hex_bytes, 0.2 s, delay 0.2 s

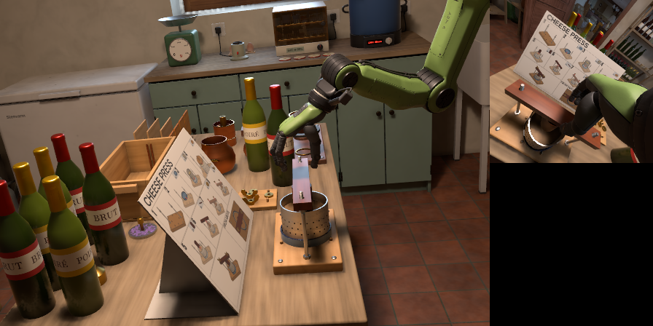R 68 447 1080, -2 100 -4, -100 -2 3, 52, tips 15 13 125, 21 80 126, 4 80 125, -13 80 122. Base. Camera 1408, -5 37 93, 99 12 0

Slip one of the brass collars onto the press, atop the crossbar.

8018007E8800800800755800800800800800800800800800800800800800800800
